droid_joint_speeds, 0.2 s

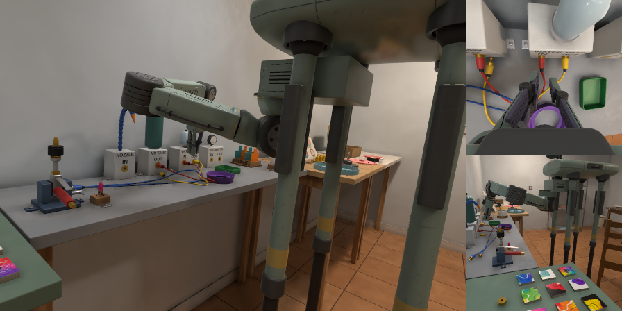R joints -48 101 77 121 87 84 102, 676 -135 105, 28 -13 -95, 1 -99 14, 19. Torso joints 619. Base. Camera -145 640 259, 61 -78 -14, -77 -63 9

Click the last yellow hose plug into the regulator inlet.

[-0.67, 0.00, -0.12, 0.47, 0.03, 0.11, 0.32, 0.86, 0.000, 0.000, 0.000, 0.00]
